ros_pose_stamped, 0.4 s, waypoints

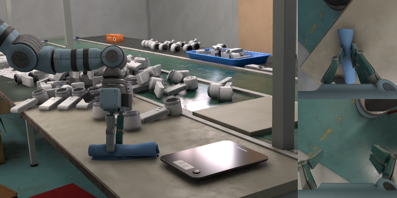R 429 -354 865, 0 0 -100, 0 100 0, 120. L 468 294 783, 2 -31 -95, -7 95 -31, 21. Camera 908 -738 1163, -30 93 -23, 95 29 -6
right_pose: {position: {x: 0.4294, y: -0.3542, z: 0.8650}, orientation: {x: 0.000, y: 1.000, z: 0.000, w: 0.001}}
right_gripper: {position: 0.1200}
left_pose: {position: {x: 0.4680, y: 0.2943, z: 0.7833}, orientation: {x: -0.036, y: 0.987, z: -0.155, w: 0.005}}
left_gripper: {position: 0.0206}

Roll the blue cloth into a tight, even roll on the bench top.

right_pose: {position: {x: 0.4295, y: -0.3545, z: 0.8648}, orientation: {x: 0.000, y: 1.000, z: 0.000, w: 0.001}}
left_pose: {position: {x: 0.4700, y: 0.2829, z: 0.7855}, orientation: {x: -0.029, y: 1.000, z: -0.005, w: -0.001}}
